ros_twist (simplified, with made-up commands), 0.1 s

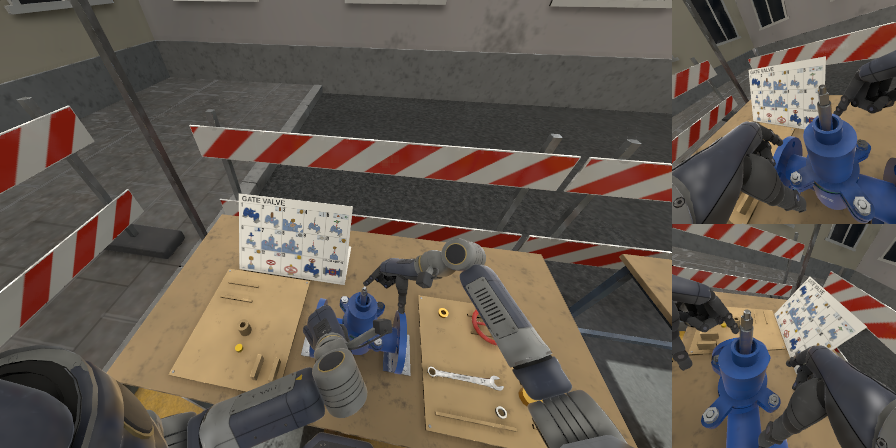R 480 -51 954, -28 20 -94, 56 83 0, 70, tips 15 -12 123, 15 103 125, 7 43 75, -10 40 66, -22 40 59. L 375 54 954, 30 -18 -94, -73 -67 -10, 55, tips 15 0 126, 15 -97 126, 6 -43 74, -10 -40 66, -22 -39 59. Base. Camera 114 13 1565, 70 12 -70, 17 -99 0

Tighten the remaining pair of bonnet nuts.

right_twist: {linear: {x: 0.000, y: 0.000, z: 0.000}, angular: {x: 0.00, y: 0.00, z: 0.00}}
right_gripper: {position: 0.070}
right_thumb: {thumb_x: 0.000, thumb_y: 0.000, thumb_z: 0.000}
right_index: {index_x: 0.000, index_y: 0.000, index_z: 0.000}
right_middle: {middle_x: 0.000, middle_y: 0.000, middle_z: 0.000}
right_ring: {ring_x: 0.000, ring_y: 0.000, ring_z: 0.000}
right_little: {little_x: 0.000, little_y: 0.000, little_z: 0.000}
left_twist: {linear: {x: 0.000, y: 0.000, z: 0.000}, angular: {x: 0.00, y: 0.00, z: 0.00}}
left_gripper: {position: 0.071}
left_thumb: {thumb_x: 0.000, thumb_y: 0.000, thumb_z: 0.000}
left_index: {index_x: 0.000, index_y: 0.000, index_z: 0.000}
left_middle: {middle_x: 0.000, middle_y: 0.000, middle_z: 0.000}
left_ring: {ring_x: 0.000, ring_y: 0.000, ring_z: 0.000}
left_little: {little_x: 0.000, little_y: 0.000, little_z: 0.000}
cmd_vel: {linear: {x: 0.000, y: 0.000}, angular: {z: 0.00}}
